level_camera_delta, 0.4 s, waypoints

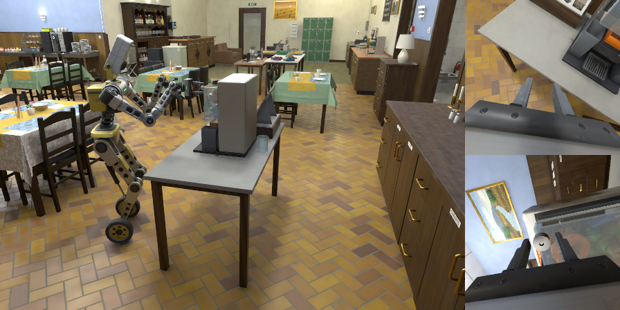R -204 406 2203, 96 0 -28, 0 100 -2, 50. L -431 570 2642, 64 77 7, 11 0 -99, 39. Base. Camera 856, 0 38 93, 100 0 0

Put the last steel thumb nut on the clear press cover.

R475500505454500514500 L500501499500500499500 B501500500
